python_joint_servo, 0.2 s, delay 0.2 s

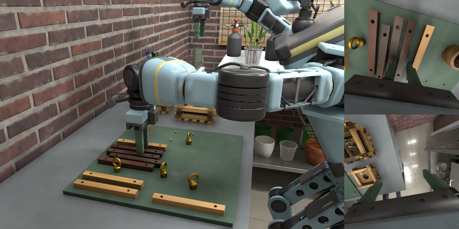R joints 158 41 -103 80 -64 106 -140, 533 -284 287, 0 0 -100, 0 -100 0, 110. L joints 130 56 -101 90 -85 86 -146, 555 371 39, 1 0 -100, 2 -100 0, 26. Torso joints 357. Base. Camera 253 1066 433, 27 -89 -36, -96 -29 0
right.servo_j([2.757, 0.717, -1.803, 1.401, -1.123, 1.853, -2.450])
right.gripper.move(0.110)
left.servo_j([2.261, 0.980, -1.771, 1.567, -1.489, 1.498, -2.546])
left.gripper.move(0.026)
torso.move(0.357)
base.move(0.000, 0.000, 0.000)

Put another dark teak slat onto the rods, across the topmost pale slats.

right.servo_j([2.757, 0.715, -1.803, 1.398, -1.123, 1.854, -2.451])
left.servo_j([2.258, 0.977, -1.771, 1.560, -1.484, 1.501, -2.551])
left.gripper.move(0.046)
